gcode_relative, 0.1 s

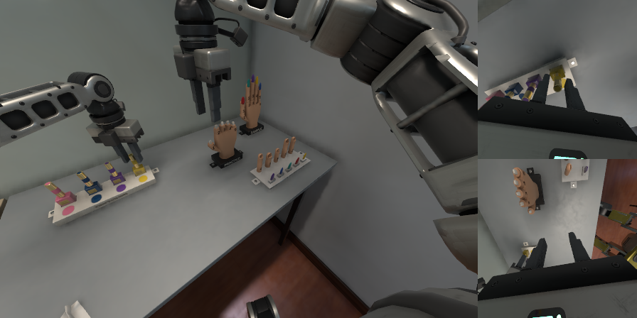R 470 -50 248, 0 0 -100, -87 -50 0, 44. L 574 191 81, 0 0 -100, -25 -97 0, 30. Base. Head -16 41. Camera 121 -23 401, 73 -21 -65, -27 -96 0

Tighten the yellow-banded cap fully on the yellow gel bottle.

G4 P0
